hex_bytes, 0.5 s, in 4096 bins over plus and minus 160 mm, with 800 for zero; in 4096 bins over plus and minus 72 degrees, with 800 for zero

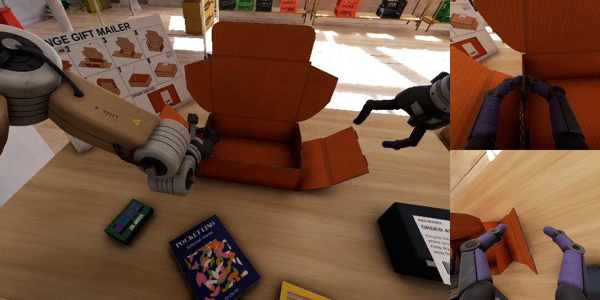R 342 320 392, -16 87 47, 75 41 -52, 65, tips 0 -41 146, 0 41 146. L -52 385 474, 19 31 93, 98 0 -20, 0, tips 0 4 145, 0 -9 146. Base. Head 9 44. Camera 446, 0 69 72, 100 0 0

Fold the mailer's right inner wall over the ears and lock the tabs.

8199789F482C7769607C4800800800800800800800800800800800800FFF800800800800800800800800800800800
